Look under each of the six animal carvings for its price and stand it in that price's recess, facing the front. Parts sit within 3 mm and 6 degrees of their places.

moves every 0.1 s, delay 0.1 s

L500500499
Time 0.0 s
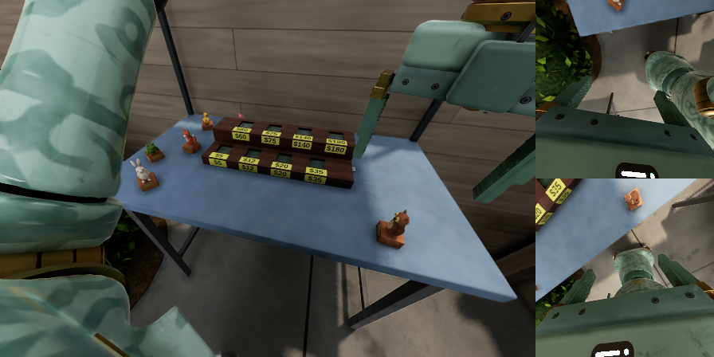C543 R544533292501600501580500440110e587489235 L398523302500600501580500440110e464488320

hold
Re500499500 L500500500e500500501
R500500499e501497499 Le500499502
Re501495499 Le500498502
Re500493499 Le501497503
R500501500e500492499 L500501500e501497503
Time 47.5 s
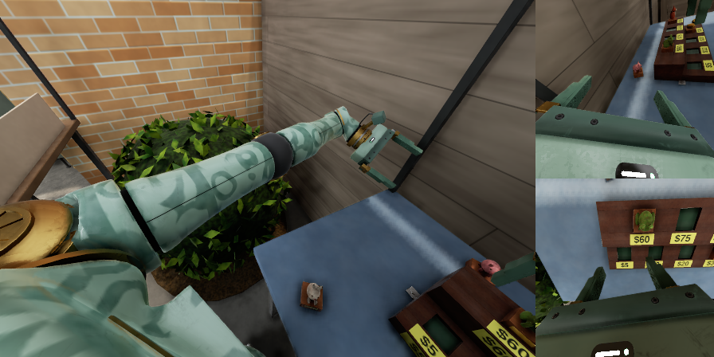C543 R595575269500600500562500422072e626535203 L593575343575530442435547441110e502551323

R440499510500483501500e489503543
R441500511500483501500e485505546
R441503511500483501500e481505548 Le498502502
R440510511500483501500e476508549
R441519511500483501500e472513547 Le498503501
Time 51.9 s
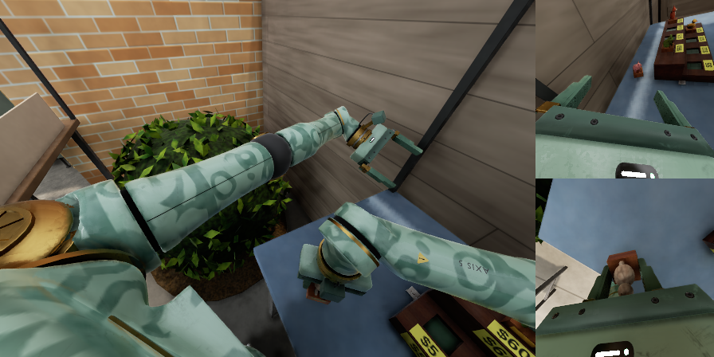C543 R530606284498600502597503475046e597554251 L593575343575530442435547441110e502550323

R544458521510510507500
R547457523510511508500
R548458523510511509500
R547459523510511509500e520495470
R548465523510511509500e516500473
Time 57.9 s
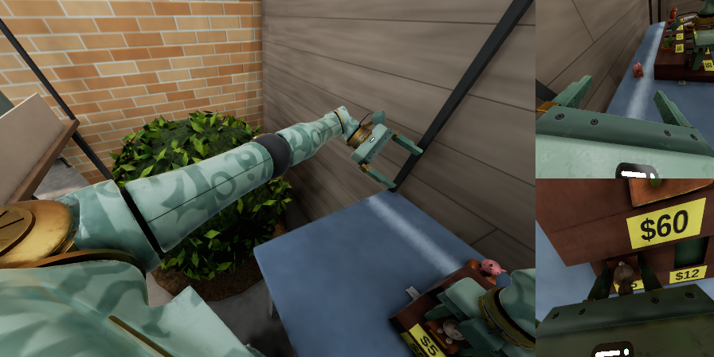C543 R589614265500600500543500410046e623559201 L593575343575530442435547441110e501551324

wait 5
R500499500500500500526
hold
hold
R499500499
hold
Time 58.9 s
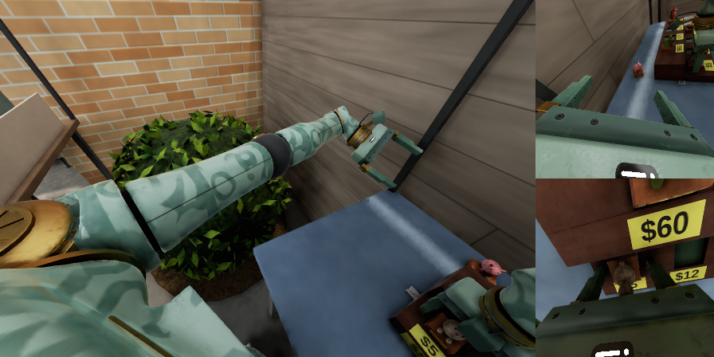C543 R589614265500600500543500410072e623559201 L593575343575530442435547441110e501551324

hold
hold
Re501494502
Re503484504
Re504477505
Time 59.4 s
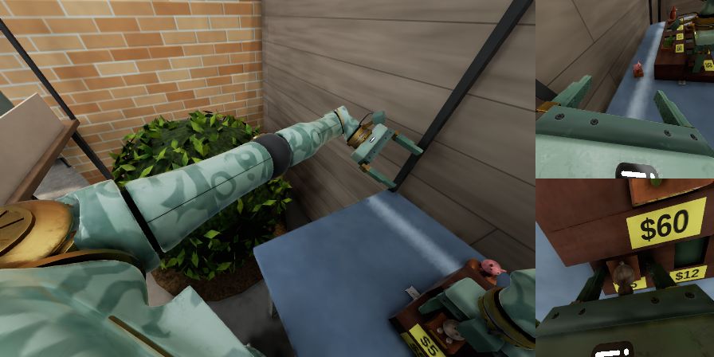C543 R589615265500600500543500410072e624558201 L593575343575530442435547441110e501551324

Re504476506
Re503476505
R499500500499500500500e503470509
R500499500e501477508
R500499499500500500500e500489503
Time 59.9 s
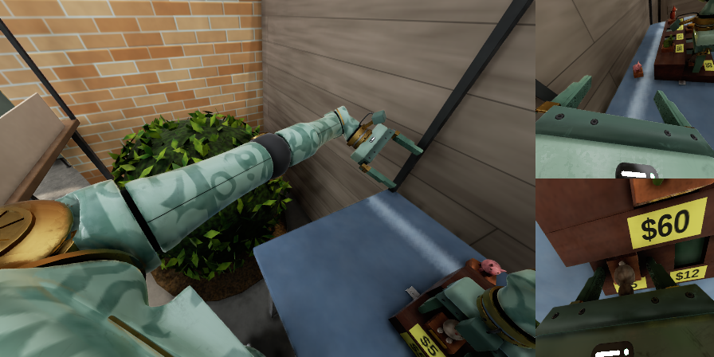C543 R589615265500600500543500410072e625546204 L593575343575530442435547441110e501551324

hold
hold
hold
R499497500
R499492499
R500479499
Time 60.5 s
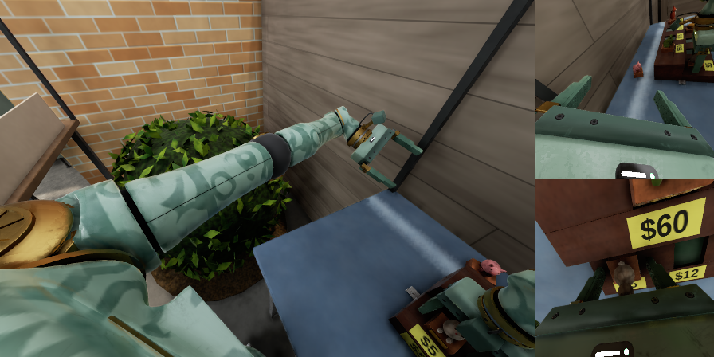C543 R589614265500600500543500410072e625543205 L593575343575530442435547441110e501551324

R501465500500502500500
R504455502500508500500
R510453506500517500500
R517460511499529500500
R522470514499538500500
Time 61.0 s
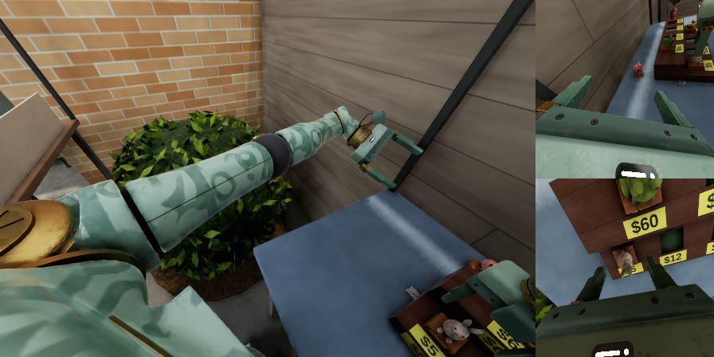C543 R591596267500600501531500405072e626534203 L593575343575530442435547441110e501551324

R525483516499542500500
R526493516500543500500
R527499516500544499500
R526500516500544499500
R526500517500544499500
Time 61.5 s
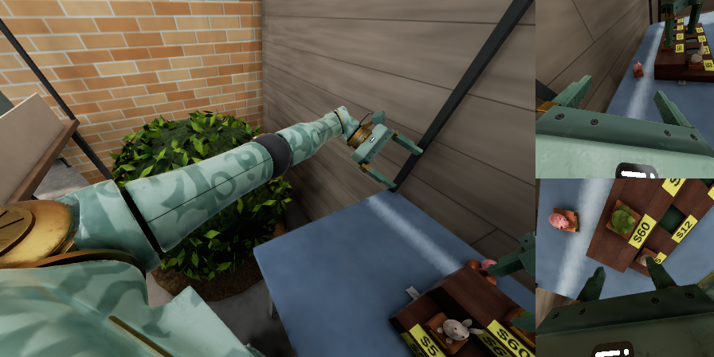C543 R605587275499600500456500410072e625533205 L593575343575531442435547441110e501551324

R526500517500544500500
R526502516500544499500
R526506516500544499500
R526512517500544499500
R527517517500544499500
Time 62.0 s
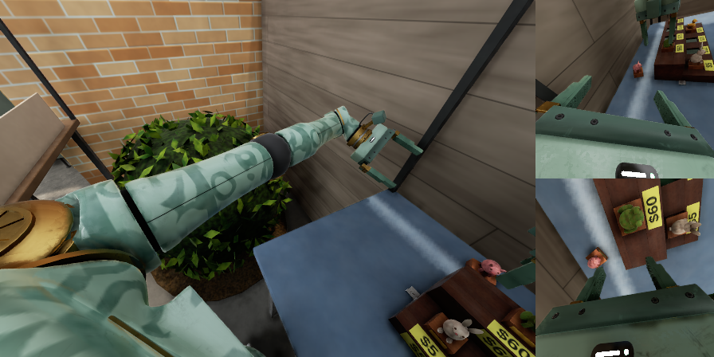C543 R619589284499600499404499472072e624536212 L593575343575531442435547441110e501551324

R526520517500544499500
R526520516500543499500
R524519515500540499500
R521517513501535499500
R514512509501525499500
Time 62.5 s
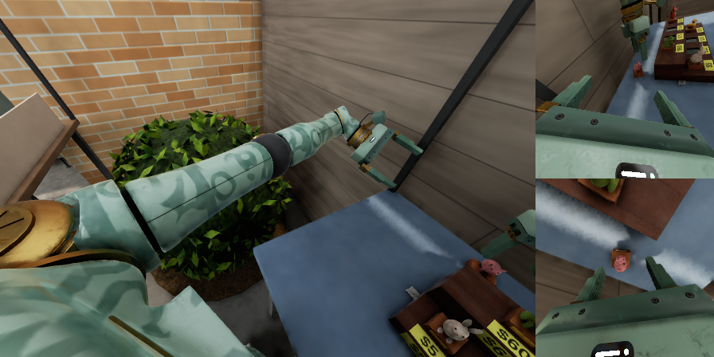C543 R633599293499600499413500550072e621543222 L593575343575531442435547441110e501551324

R508506505501513499500
R503502502500505499500
hold
hold
hold
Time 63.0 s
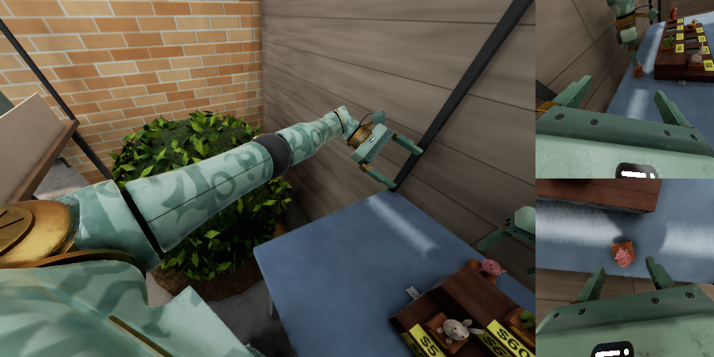C543 R637602295500600500429500570072e619545226 L593575343575530442435547441110e501551324

hold
R500502500
R500507499
R500518498
R500528498501499500500
R500533498
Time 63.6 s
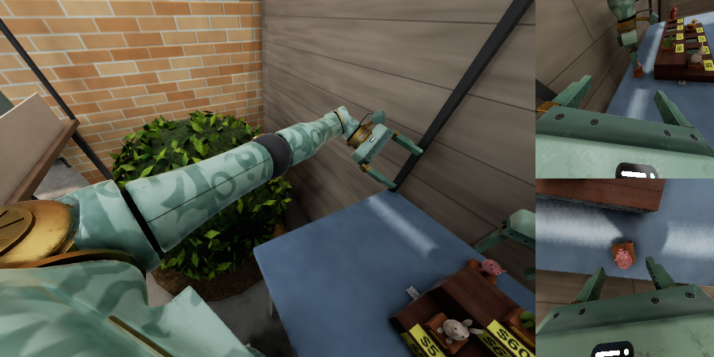C543 R637606295500600500429500570072e619548225 L593575343575530442435547441110e501551324

R500532498
R500522499
R499511500500500500486
R499503500
hold
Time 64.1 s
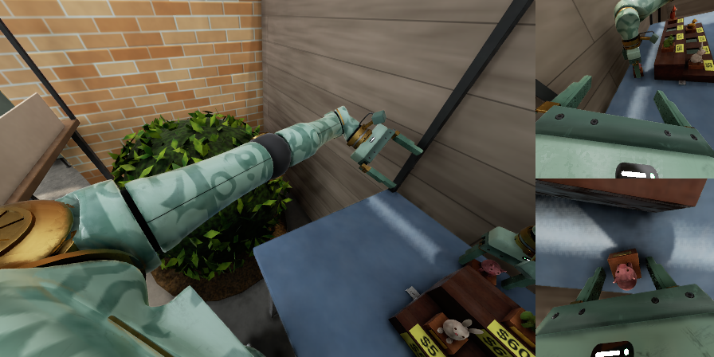C543 R638620295500600500428500569067e617555226 L593575343575530442435547441110e501551324

hold
R500500500500500500478
hold
hold
hold
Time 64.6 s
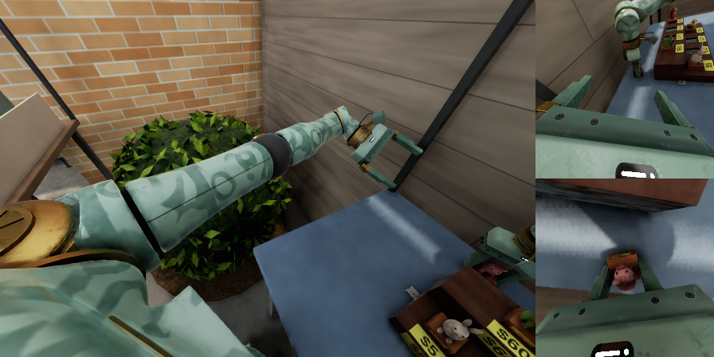C543 R638620295500600500428500569046e617555226 L593575343575530442435547441110e501551324

R499499499
R499496499
R500491499
R499478500501500500500
R497466501502500501500
R490457503506501504500
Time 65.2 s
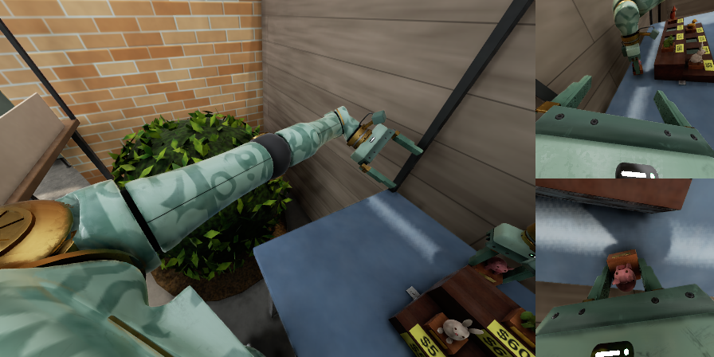C543 R637614295500600501428499569046e618553225 L593575343575530442435547441110e501551324

R481453506510502507500
R472450509515503510500
R465449512519504514500e507504476
R461449513521504516500e506509477
R461449513522504516500e504510481
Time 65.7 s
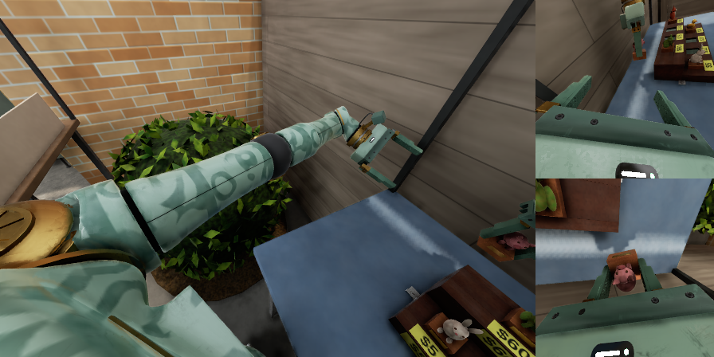C543 R624588300483595527434469569046e623548215 L593575343575530441435547441110e501551324

R463452512520503515500
R468457510517502514500
R479471507512502510500
R489485504507501505500
R495494502503500502500
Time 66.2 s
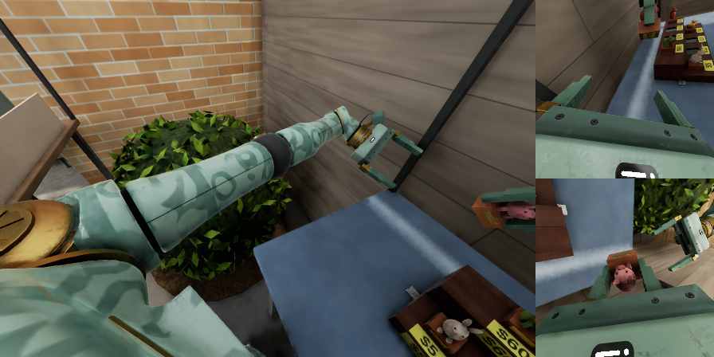C543 R608568305466577554448437558046e624552208 L593575343575530441435547441110e501551323

hold
hold
hold
R501500495499500500500
R503500489498501499500
R508500474495502498500
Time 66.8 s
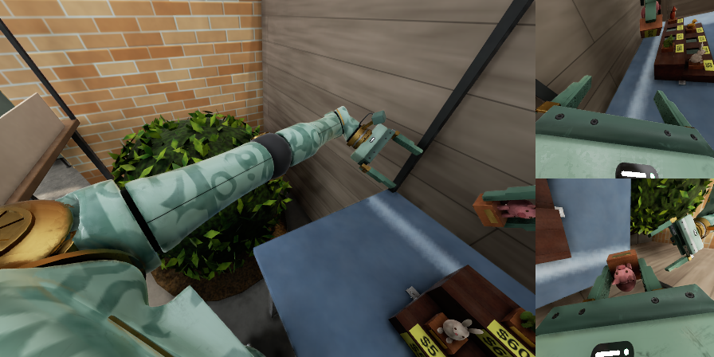C543 R608567303466577554449437558046e624553207 L593575343575530442435547441110e501551323

R514501459491502497500
R517501448488503496500
R519501442487504495500
R520501439486504495500
R521501438486504495500
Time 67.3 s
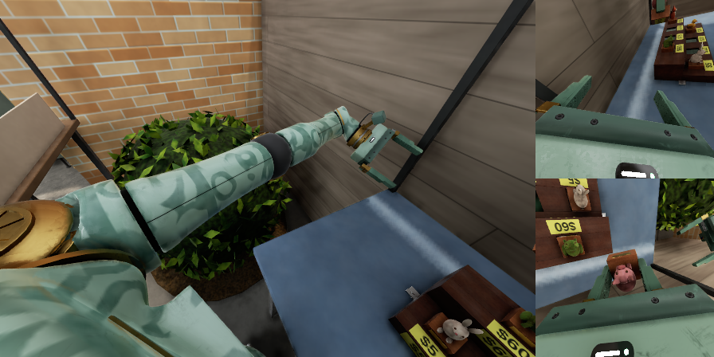C543 R617568280474587542449451571046e626547192 L593575343575530442435547441110e501551323

R521501438486504494500
R521502439487504494500
R521504439487504494500
R521507438486504494500
R521517439487505493500
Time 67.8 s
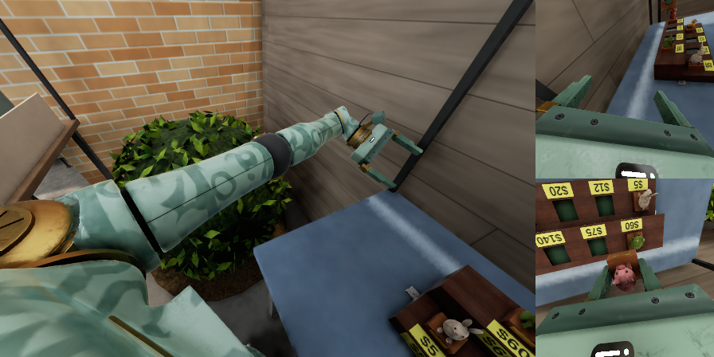C543 R628570247487597521451475583046e623540170 L593575343575530442435547441110e501551324

R520528440487505493500
R519536444488504494500
R516540452490504495500
R511538468493503496500
R505532483
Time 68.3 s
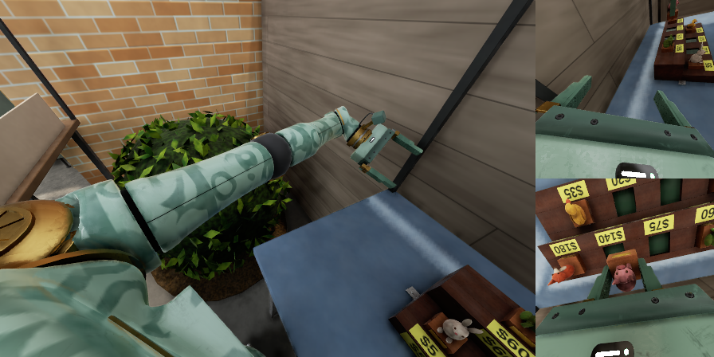C543 R638587219498600502457498590046e615538151 L593575343575530442435547441110e501551324

R501522493499500499500
R500511498
R500503499
hold
hold
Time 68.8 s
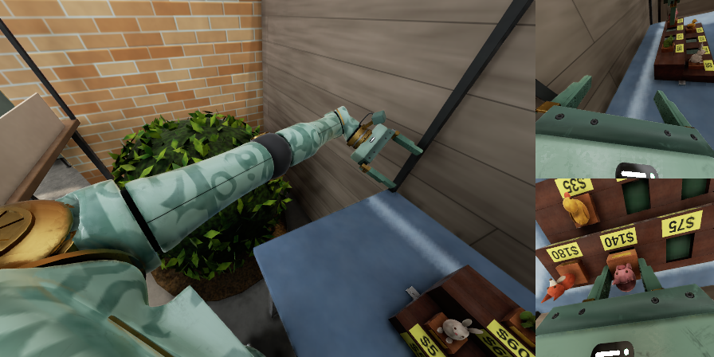C543 R639595216500600500457500590046e613538149 L593575343575530442435547441110e501551323

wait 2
R500501500
R501503500
R501504500500499500500
R501505500
R500505500
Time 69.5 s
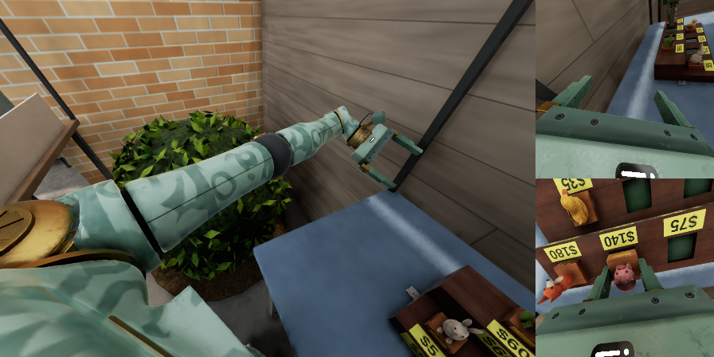C543 R640597216499600500456500590046e613538149 L593575343575530442435547441110e501551323

R500504500
R499504500
R499505500
R500505500
R500505500
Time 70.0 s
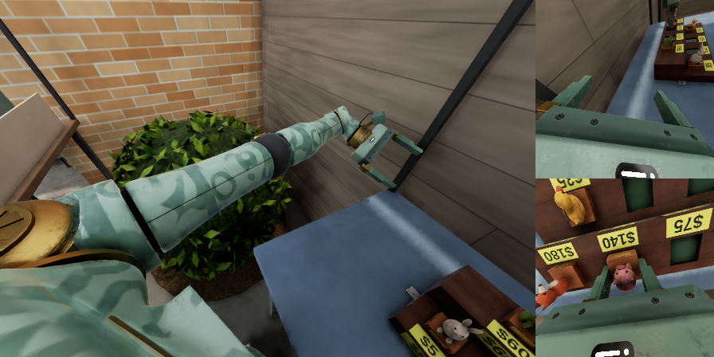C543 R640600216500600500456500590046e614538149 L593575343575530442435547441110e501551323

R499505500
R499504500
R500503500
hold
hold
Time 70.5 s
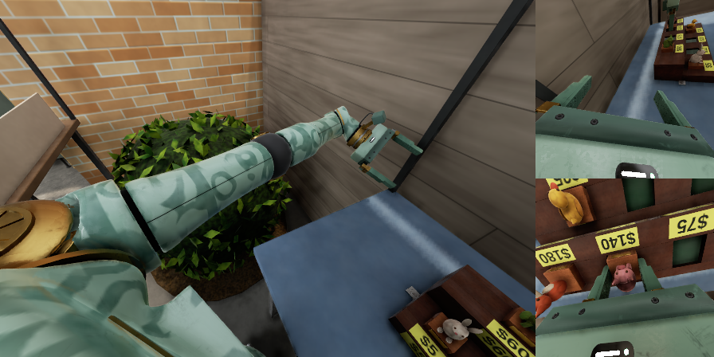C543 R640602217500600500456500590046e614538150 L593575343575530442435547441110e501551324

hold
R500500500500500500500
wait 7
R500499500500500500526
hold
hold
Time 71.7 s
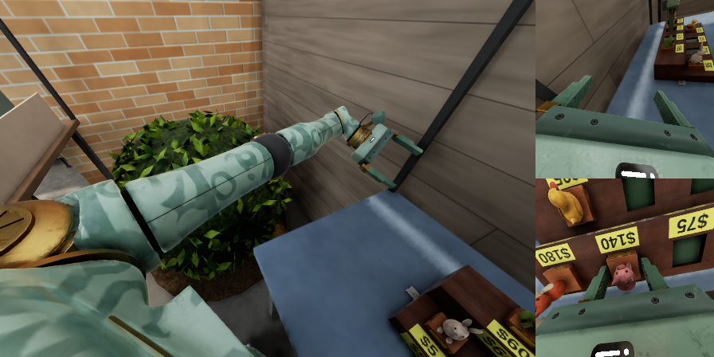C543 R640602217500600500456499590070e614538149 L593575343575530442435547441110e501551323

R499500499
R499499499
R499497499
R499492500
R499480500
R500468500
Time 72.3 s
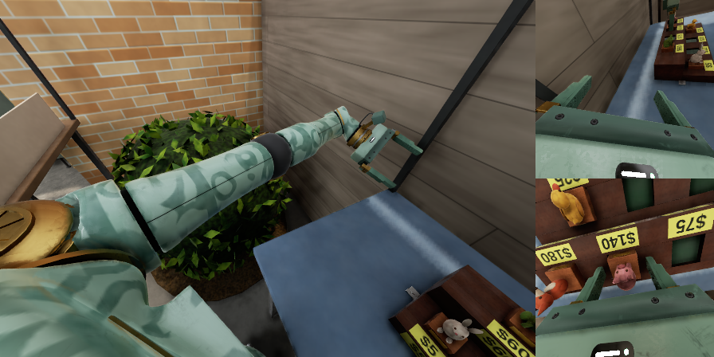C543 R640599216500600500456499590072e613538149 L593575343575530442435547441110e501551323

R500459499
R500456499
R499458500499500500500
R499465500
R500477500
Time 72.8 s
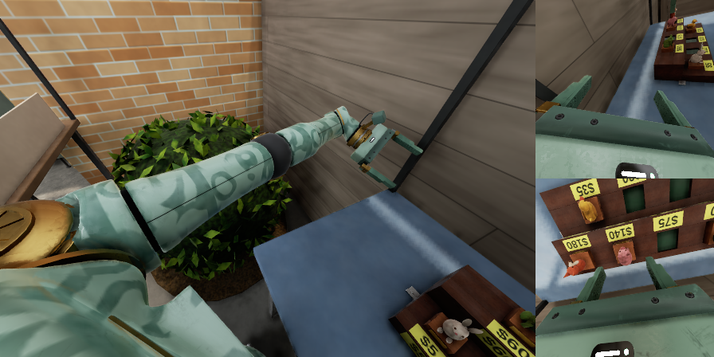C543 R640580216500600500456500590072e614537150 L593575343575530442435547441110e501551324

R500489500
R500496500
hold
hold
B499500499
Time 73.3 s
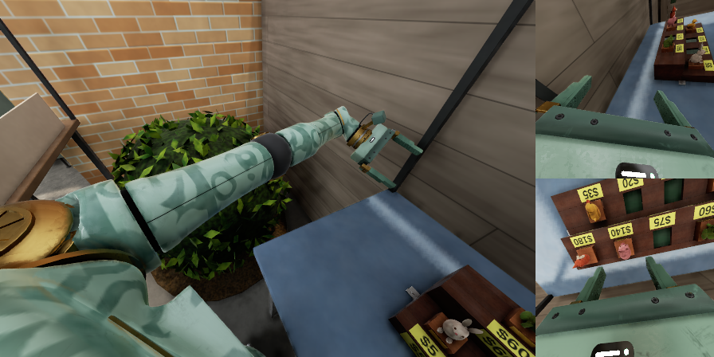C543 R640573217500600500456500590072e615537151 L593575343575530442435547441110e501551323

B495497494
R499499499 B487492485
B478486474
B470482465
B463478458
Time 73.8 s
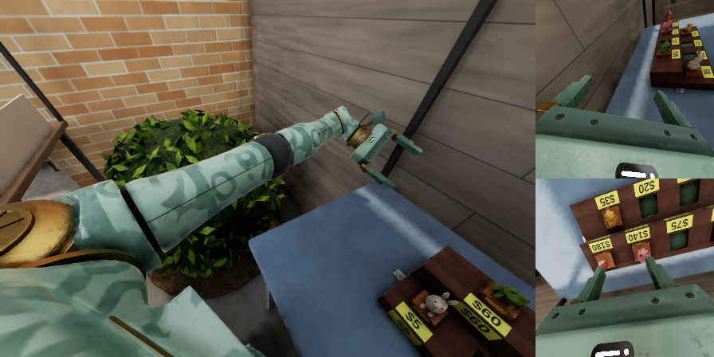C543 R640573216500600500456500590072e616537154 L593575343575530441435547441110e499551325

B459476453
B456475450
B455474449
B456475450
B460477453
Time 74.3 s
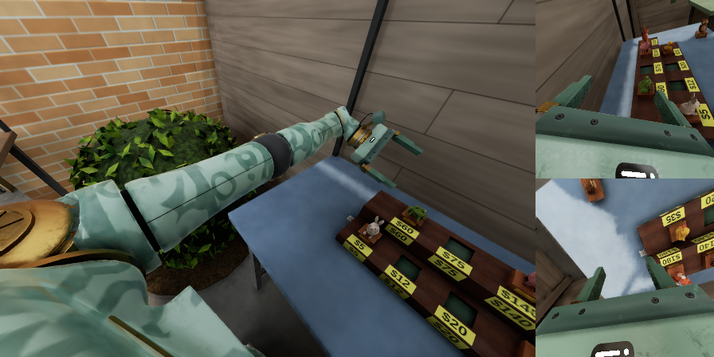C543 R640574217500600500456500590072e615537151 L593575343575531442435547441110e501551324

B466480460
B472483468
B480487477
B488493486
hold
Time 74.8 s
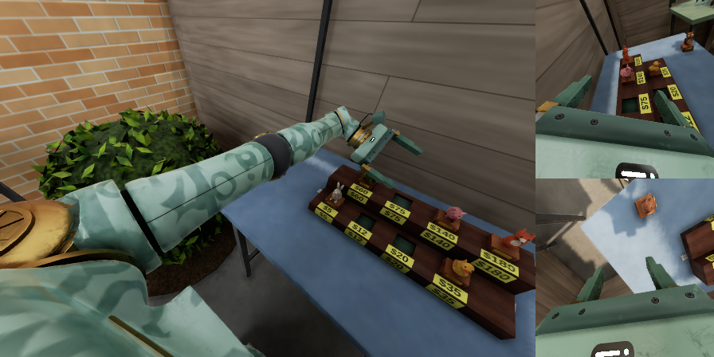C543 R640574217500600500456500590072e615537153 L593575343575531442435547441110e500551325

hold
hold
hold
hold
hold
